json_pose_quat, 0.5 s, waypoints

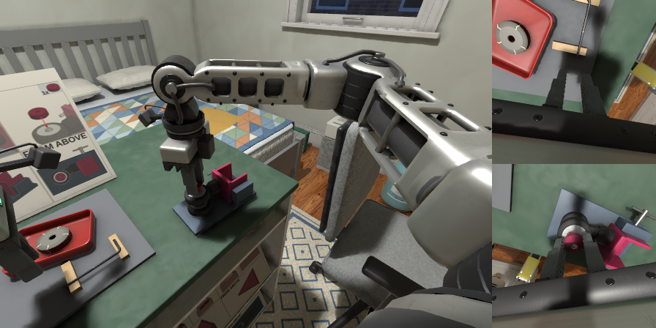R 454 -146 912, 0 0 -100, 72 -70 0, 27. L 417 120 921, 0 0 -100, -98 -20 0, 22. Base. Camera 113 -48 1218, 67 -44 -60, -55 -84 0
{"right": {"position": [0.454, -0.146, 0.912], "rotation": [0.002, -0.921, -0.389, -0.001], "gripper": 0.027}, "left": {"position": [0.417, 0.120, 0.921], "rotation": [0.000, 0.775, -0.632, -0.002], "gripper": 0.022}, "base": [0.000, 0.000, 0.000]}

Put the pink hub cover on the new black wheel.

{"right": {"position": [0.454, -0.146, 0.901], "gripper": 0.000}}
